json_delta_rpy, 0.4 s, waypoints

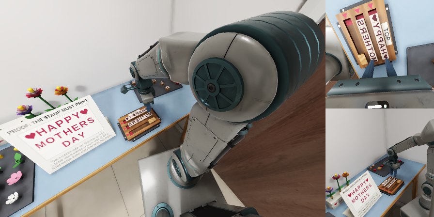R 374 103 73, -1 1 -100, 99 10 -1, 32. Camera -4 129 531, 59 -18 -79, -28 -96 0

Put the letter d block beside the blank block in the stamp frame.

{"arm": {"position": {"x": 148.4, "y": 21.2, "z": -0.4}, "rotation": {"roll": -0.2, "pitch": -0.2, "yaw": -28.7}}}
